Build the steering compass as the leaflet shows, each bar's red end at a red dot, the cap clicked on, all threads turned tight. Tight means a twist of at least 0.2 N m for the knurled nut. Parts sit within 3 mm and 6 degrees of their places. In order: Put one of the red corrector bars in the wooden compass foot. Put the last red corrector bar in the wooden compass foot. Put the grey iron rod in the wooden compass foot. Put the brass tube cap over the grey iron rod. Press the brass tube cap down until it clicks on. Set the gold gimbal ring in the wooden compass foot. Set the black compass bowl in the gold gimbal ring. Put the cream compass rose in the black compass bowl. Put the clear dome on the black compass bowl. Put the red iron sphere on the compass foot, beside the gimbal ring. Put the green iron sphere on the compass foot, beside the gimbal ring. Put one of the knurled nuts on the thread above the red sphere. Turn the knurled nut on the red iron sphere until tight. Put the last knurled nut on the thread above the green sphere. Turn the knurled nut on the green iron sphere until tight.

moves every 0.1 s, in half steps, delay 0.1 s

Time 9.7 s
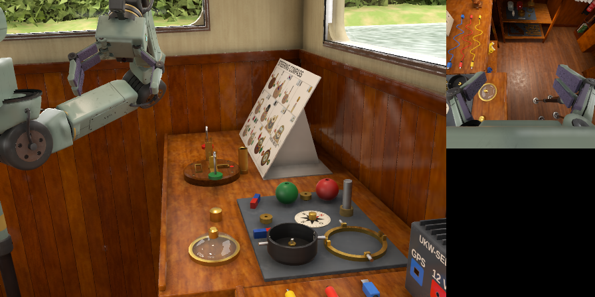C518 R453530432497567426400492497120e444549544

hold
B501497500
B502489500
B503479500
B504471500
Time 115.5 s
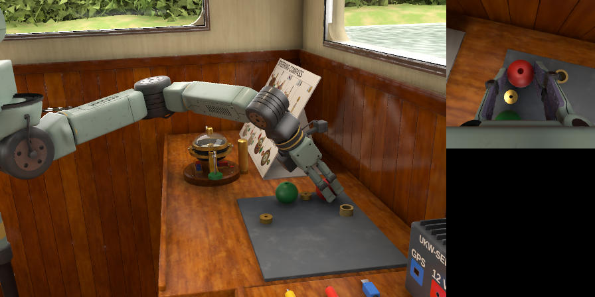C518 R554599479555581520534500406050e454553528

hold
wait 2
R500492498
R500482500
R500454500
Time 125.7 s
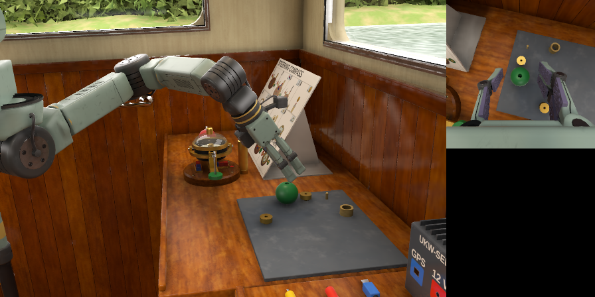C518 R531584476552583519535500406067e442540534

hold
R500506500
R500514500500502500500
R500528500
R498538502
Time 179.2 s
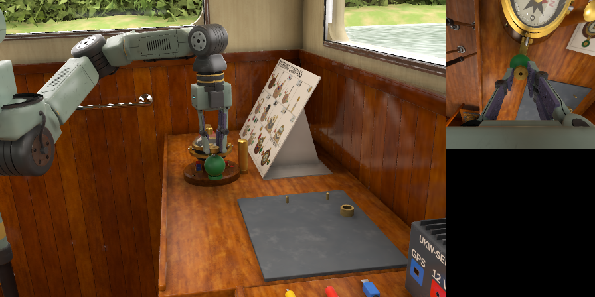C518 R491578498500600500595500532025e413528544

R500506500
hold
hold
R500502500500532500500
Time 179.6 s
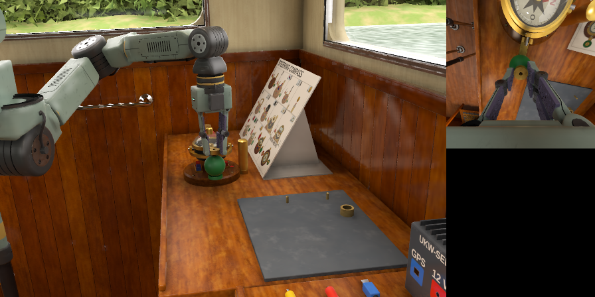C518 R491579498500600500595500532025e413528544

R500502500500564500500
R500502500500590500500
R500502500500606500500
R500502500500610500500e519548512
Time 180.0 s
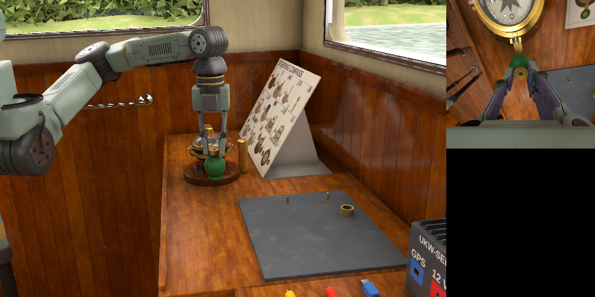C518 R491579499500600500599500485025e415532545

R502502500500614500500e511528507
R502502500500614500500e504512502
R502502500500616500500e498496500
R502502500500614500500e500500500
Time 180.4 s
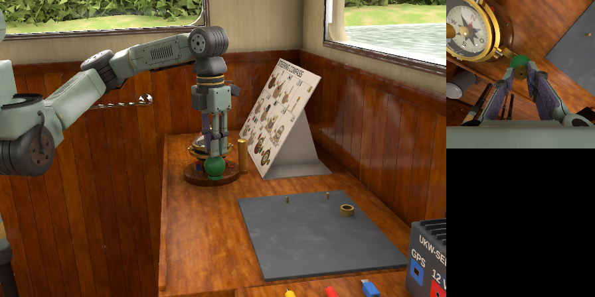C518 R491579499500600500566500425025e417538547

R502502498500614498500e502506502
R502502498500612498500e500502500
R502502498500616500500e500500500
R502502498500612500500e498494498
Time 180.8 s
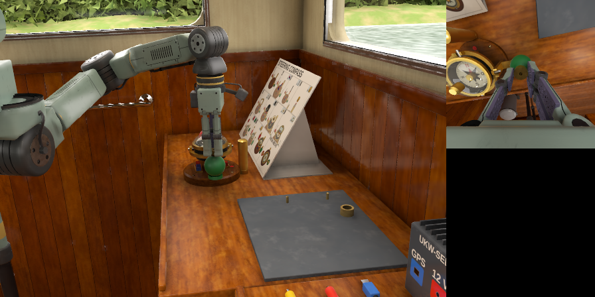C518 R491579499500600500482500402025e417538547

R502502498500616500500
R500502498500616500500e500500500
R500502496500608500500e500500500
R500502496500582500500
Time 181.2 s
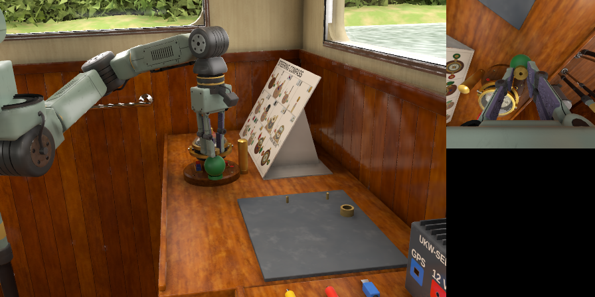C518 R491579499500600500416500445025e417539547

R500502496498556500500e498498500
R500502496498542500500e492484497
R500502496500538500500
R500502496500538500500
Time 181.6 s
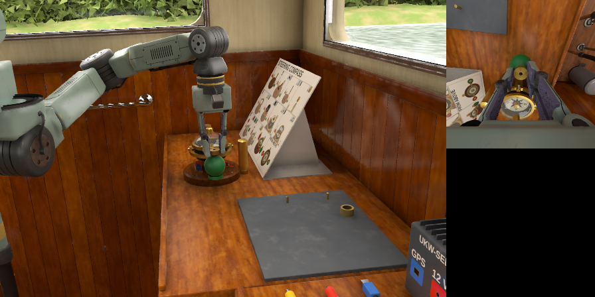C518 R491579499500600500402500482025e417537546

R500502496498538500500
R498502498498538500500
R498502498498538500500e502508502
R498502496500538500500e496492500
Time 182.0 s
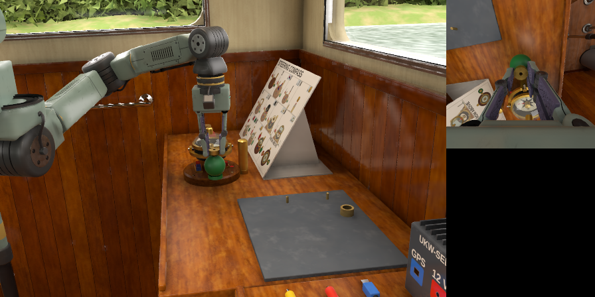C518 R491579499500600500400500509025e417539547

R498502496500538500500e492482497
R498502498500538500500
R498502498498538502500
R498502498498538502500
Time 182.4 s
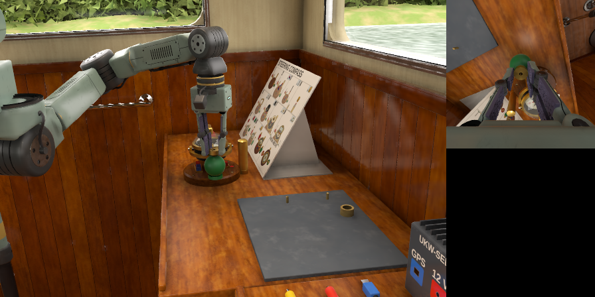C518 R491579499501600501406500535025e417538546

R498502498500538500500e502508502
R498502498500538500500e496490498
R498502498500536500500e492480495
R498502498500538502500
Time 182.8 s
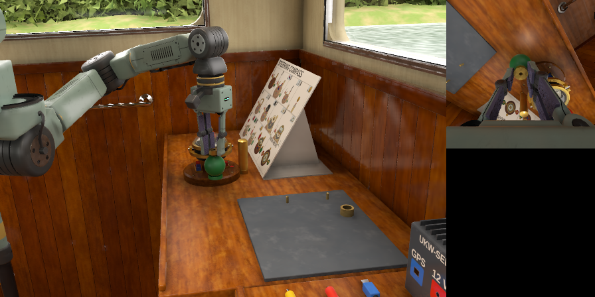C518 R491579499501600500419500559025e417539547

R498502498500542502500
R498502498498568502500e504512502
R498502498500596500500e500500500
R498502498500610500500e502506502
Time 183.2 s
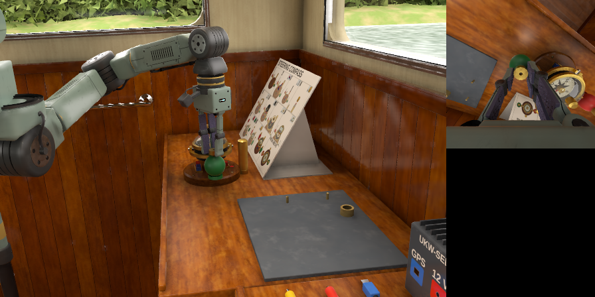C518 R491579499500600500448500586025e417539547

R498502498500608500500e498496500
R498502500500580502500e498492498
R498502500500548502500
R498502500500530502500
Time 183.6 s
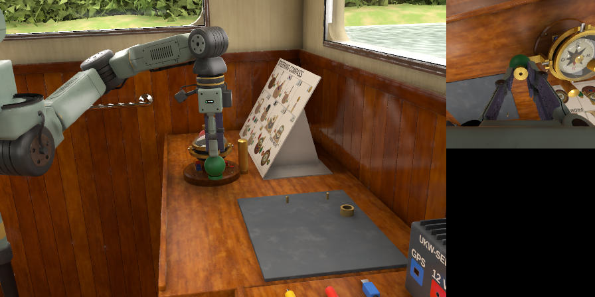C518 R491579499501600500510500599025e417538547

R498502500500526500500
R498502500500524500500
R498502500500524500500
R500502500500516502500
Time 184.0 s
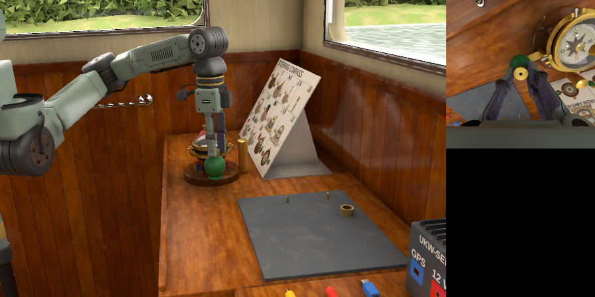C518 R491579499501600500526500596025e417540547

hold
hold
R498502500500500500510
hold
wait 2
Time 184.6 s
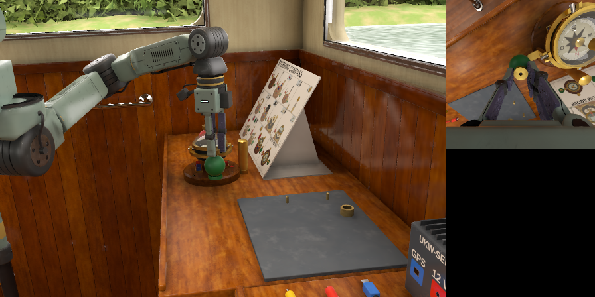C518 R491579499501600500534500594025e418540547

hold
R500500500
R500500500500494500500
R500500500500468500500
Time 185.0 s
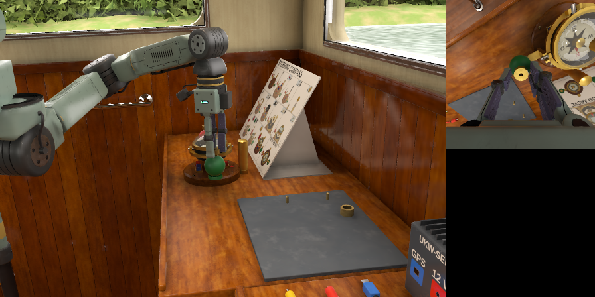C518 R491579499500600500533500594035e418541547

R500500500500436500500
R500500500500408500500e487462491
R502500500500392500500
R500498500500386500500
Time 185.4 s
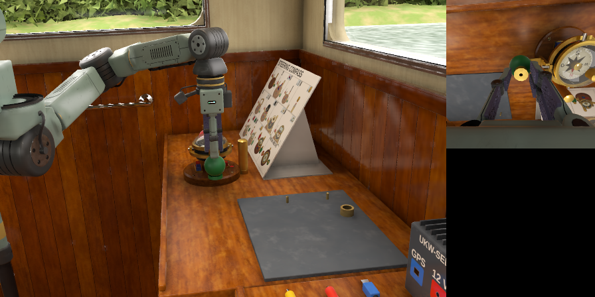C518 R491579499500600500486500599035e416536546

R500498500500382500500e489472493
R500500500500382500500e492484495
R500502500498384500500e496498500
R500500500500384500500e498498500
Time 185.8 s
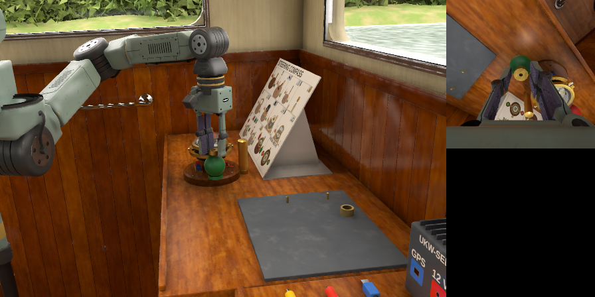C518 R491579498500600500423500564035e414530544

R500498500500384500500e502508504
R500500500500382500500e498496500
R500502500500382500500e500504502
R500500500500384500500e500500500
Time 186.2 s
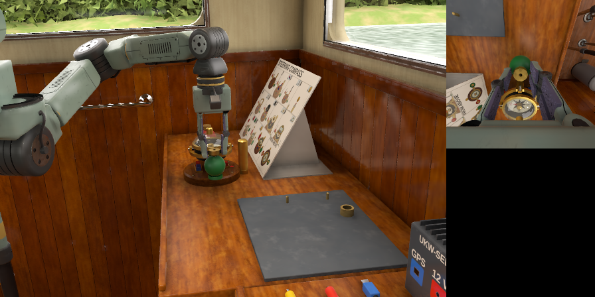C518 R491579498500600500401500486035e414530544

R500500500500382500500e502508502
R500500502500384500500e498498500
R500500500500384500500e500502500
R500500500500382500500e498494498
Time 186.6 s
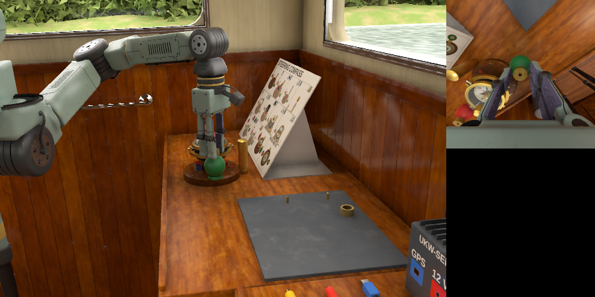C518 R491579499500600500442500418035e414530544

R500500500500384500500e500500500
R500500500500384500500e502504502
R500500500500384500500e502502500
R500500500500384500500e500500500
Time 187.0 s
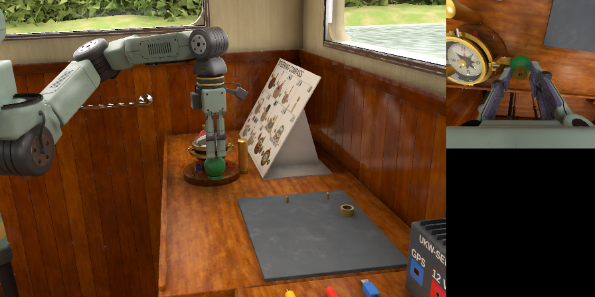C518 R491579498500600500532500405035e414530545

R500500500500388500500e498496498
R500500500500396500500e498498500
R500500500500416500500e504508502
R500500500500450500500
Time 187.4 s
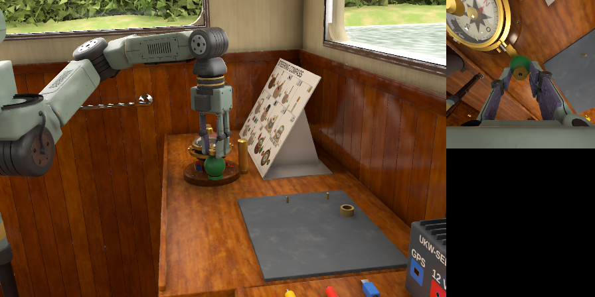C518 R491579499500600500585500447035e414530544

R500500500500482500500
R500500500
hold
R500500500500500500480
hold
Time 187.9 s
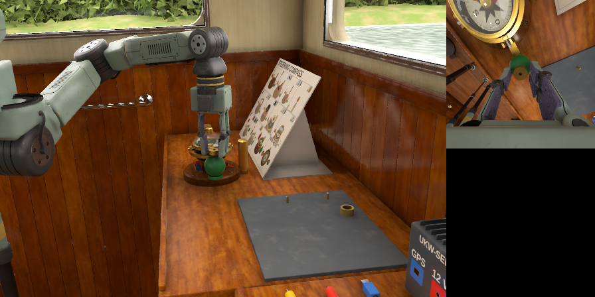C518 R491579498500600500594500467035e414531545

hold
hold
hold
hold
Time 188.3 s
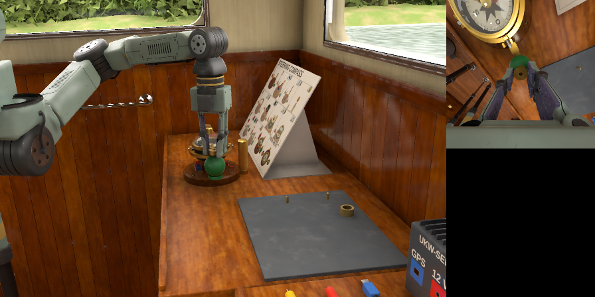C518 R491579499500600500594500467026e414531545

R502500500500506500500
R502500500500530500500
R502500500500560500500
R502500500500586500500
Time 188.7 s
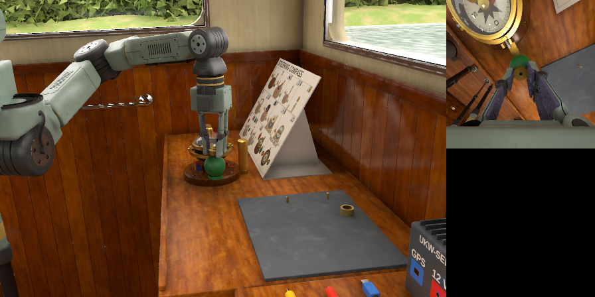C518 R491579499500600500591500460025e414532545

R502500500500606500500e519544510
R502500500500612500500e514528505
R502500498500612500500e506512503
R502500498500614500500e498496500
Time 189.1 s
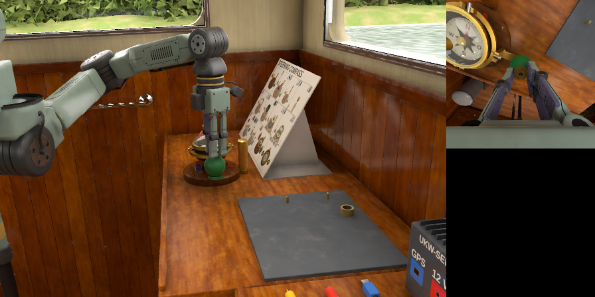C518 R491579499500600500554500416025e417538547

R502500498500616500500e500498500
R502500498500614500500e504506500
R502500498500612500500e500500500
R500500498500612500500
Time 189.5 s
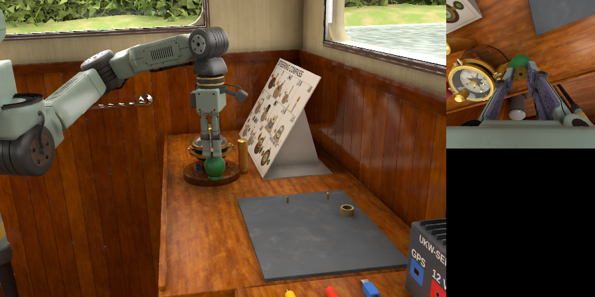C518 R491579499500600500468500405025e417538547

R500500496500608500500e498496500
R500500496500586500500e496492500
R500500496498558500500
R500500496498544500500
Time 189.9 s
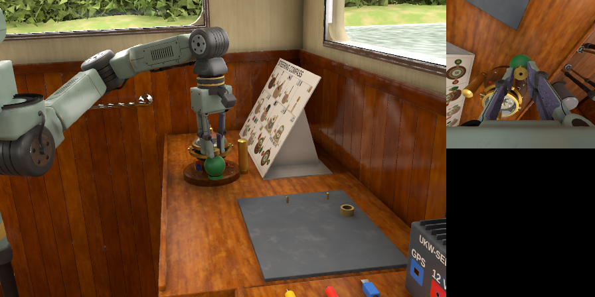C518 R491579499500600500414500449025e417538546

R500500496498540500500
R500500496500538500500e498496500
R500500496500542500500e492482497
R500500496500568500500
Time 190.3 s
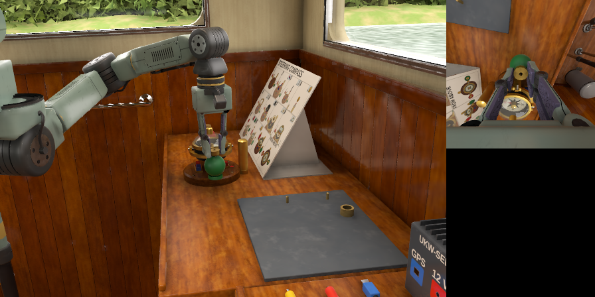C518 R491579499500600500403500475025e418539547

R500500496498592500500e500506502
R498500496498582500500e494494499
R498500496498558500500
R498500498500542500500
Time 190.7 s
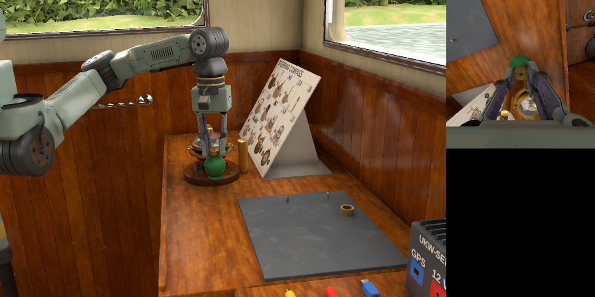C518 R491579499500600500403500526025e417538547

R498500498500538500500
R498500498500538500500
R498500498500540500500e496494500
R498500498500538500500e492478495
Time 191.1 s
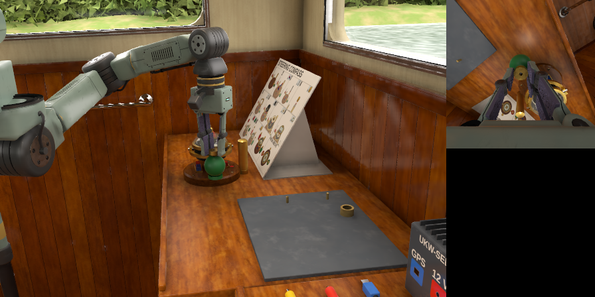C518 R491579499500600500415500552025e418540547

R498500498500538500500
R498500498500538500500
R498500498498538502500
R498500498500538502500
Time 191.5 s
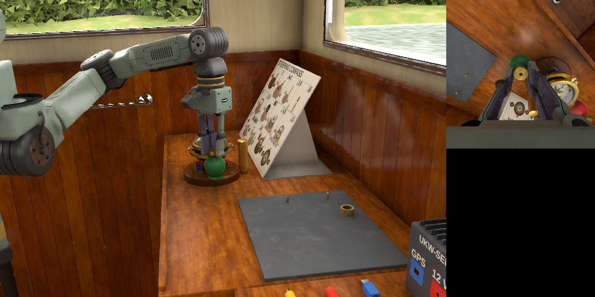C518 R491579499501600500431500573025e417538547

R498500498500538500500e502504500
R498500498500538500500e496490498
R498500498500538500500e492482497
R498500498500538500500
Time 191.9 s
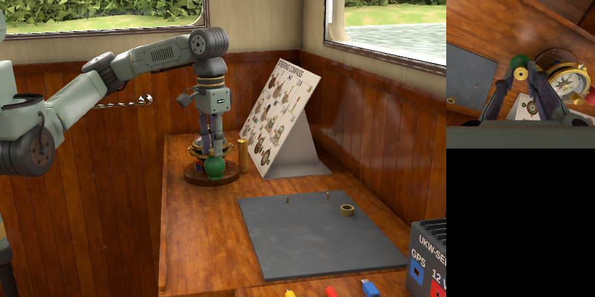C518 R491579499501600500453500588025e417539547

R498500498500538502500
R498500498500538502500
R498500498500540500500
R498500498500554500500e504514502
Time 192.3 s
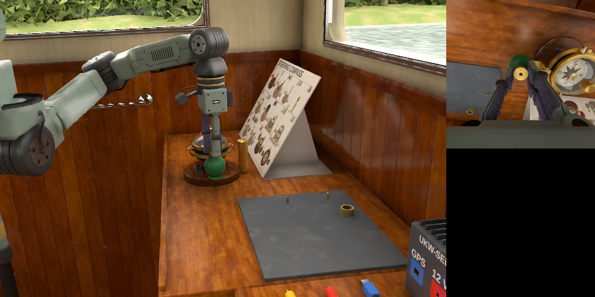C518 R491579499500600500478500598025e418539547

R498500500500562500500e500502500
R498500500500544502500
R498500500500520502500
hold
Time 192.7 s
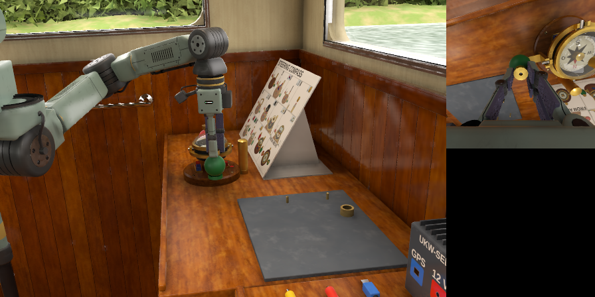C518 R491579499501600500513500599025e418540547

R498500500500500500500
hold
R498500500500500500510
hold
hold
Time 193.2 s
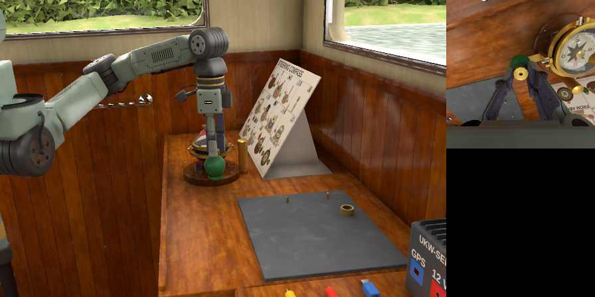C518 R491579499501600500515500599026e418541547

hold
R500500500500494500500
R500500500500468500500
R500500500500436500500e488472495
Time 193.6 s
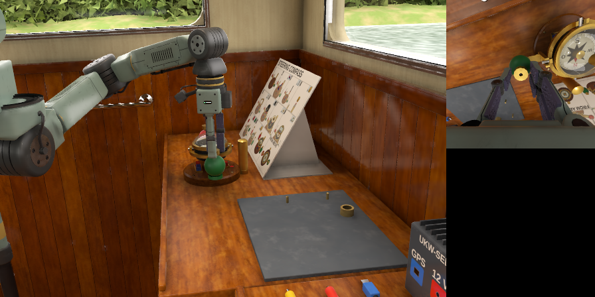C518 R491579499501600500515500599035e418541547

R500500500500410500500
R500500500500392500500
R500500500498384500500
R502500500498384500500e491472491
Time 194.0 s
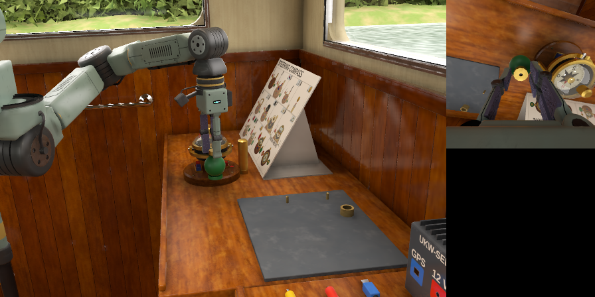C518 R491579499500600500457500590035e415534546

R500500500500384500500e492482495
R500500500500386500500e498494498
R500500500500382500500e498498500
R500500500500382500500e502510504
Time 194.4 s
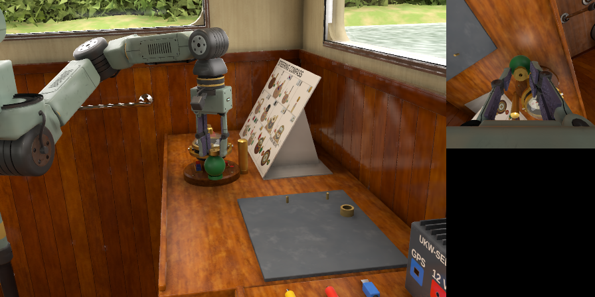C518 R491580498500600500405500530035e414530544

R500500500500384500500e500500500
R500500500500382500500e500504502
R500498500500386500500e496492498
R500500500500384500500e500500500
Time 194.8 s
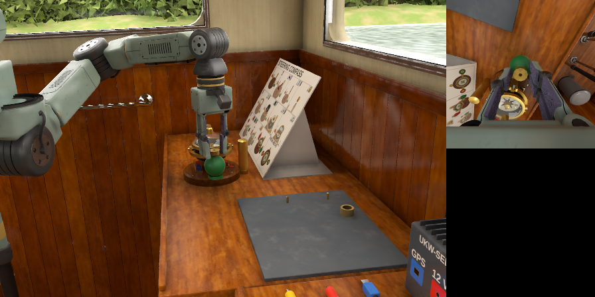C518 R491579499500600500414500449035e414530544

R500500500500384500500e500500500
R500500500500382500500e504508502
R500500500500382500500e498498500
R500500500500380500500e500500500
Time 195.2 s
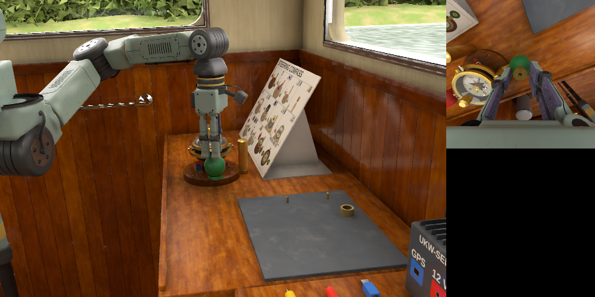C518 R491579499500600500478500403035e414530544

R500500500500384500500e502506502
R500500500500384500500e500504502
R500500500500384500500e500500500
R500500500500386500500e498494498
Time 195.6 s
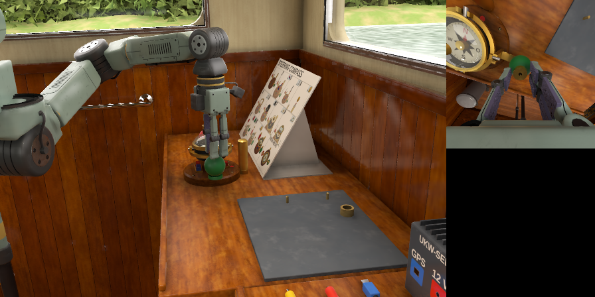C518 R491579498500600500558500418035e414531545

R500500500500398500500e500498500
R500500500500416500500e504510502
R500500500500450500500
R500500500500480500500
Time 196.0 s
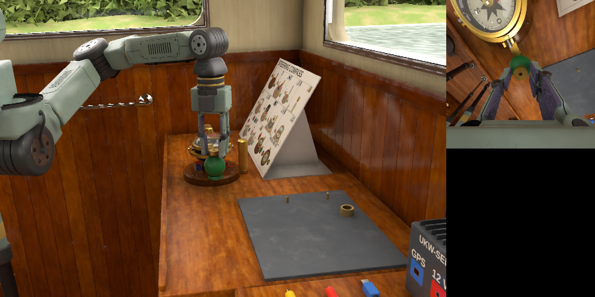C518 R491579498500600500597500476035e414531545

hold
R500500500
R500502500500500500480
hold
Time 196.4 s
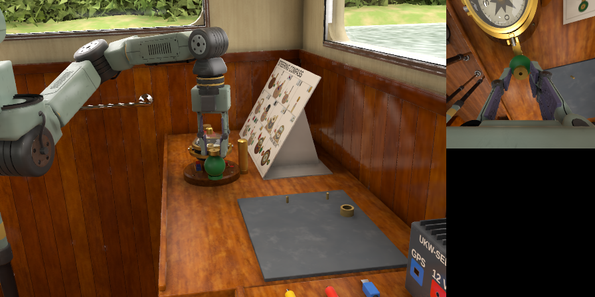C518 R491579498500600500599500485035e414531545

R500500500
hold
hold
hold
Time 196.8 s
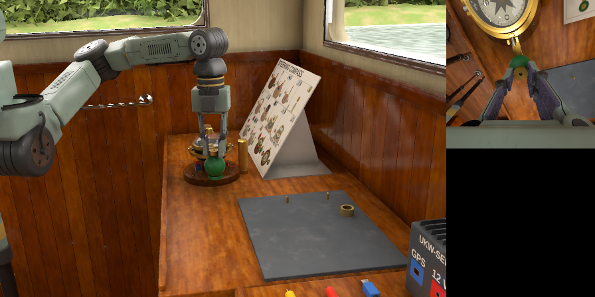C518 R491580498500600500599500485026e414531545

R500500500500506500500
R500498500500530500500
R500498500500560500500
R502500500500588500500
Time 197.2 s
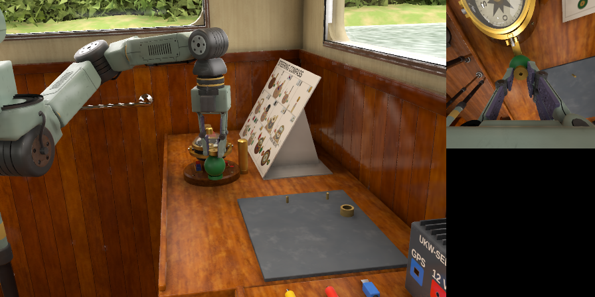C518 R491580498500600500598500482025e414532545

R502500500500604500500
R502500500500610500500e514526505
R502500500500614500500e508514503
R502500500500614500500e500498500
